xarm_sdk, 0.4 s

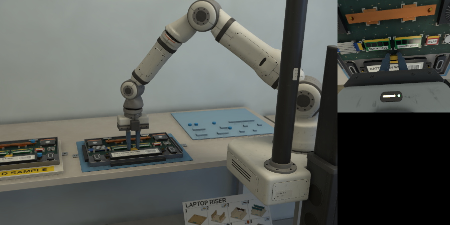R 412 470 851, 0 0 -100, 0 -100 0, 21. Base. Camera -994 756 1430, 91 -28 -30, -28 -96 1
arm.set_servo_cartesian([412.5, 469.8, 850.9, -179.7, -0.1, -0.3])
arm.set_gripper_position(161)
base.move(0.0, 0.0, 0.0)

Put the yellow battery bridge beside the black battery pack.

arm.set_servo_cartesian([412.6, 469.9, 849.7, -179.7, -0.1, -0.3])
arm.set_gripper_position(277)
base.move(0.1, 0.0, 0.0)
